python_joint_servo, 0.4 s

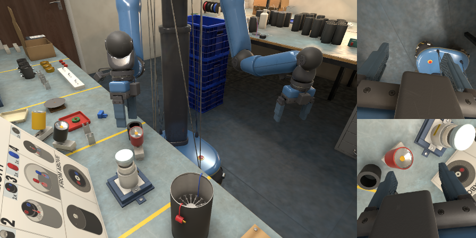R joints 2 20 109 0 -112 -74, 572 -230 169, 28 -1 -96, 91 -30 27, 76. L joints 19 21 94 0 -115 -19, 524 365 94, 0 0 -100, 0 -100 0, 94. Torso joints 658. Base. Camera 1173 -142 560, -82 10 -56, 13 99 -1
right.servo_j([0.029, 0.348, 1.899, -0.003, -1.960, -1.294])
right.gripper.move(0.076)
left.servo_j([0.324, 0.367, 1.640, 0.000, -2.008, -0.324])
left.gripper.move(0.094)
torso.move(0.658)
base.move(0.000, 0.000, 0.000)

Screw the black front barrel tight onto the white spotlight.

right.servo_j([0.026, 0.066, 2.151, -0.003, -1.962, -1.367])
left.servo_j([0.323, 0.368, 1.636, 0.000, -2.006, -0.323])
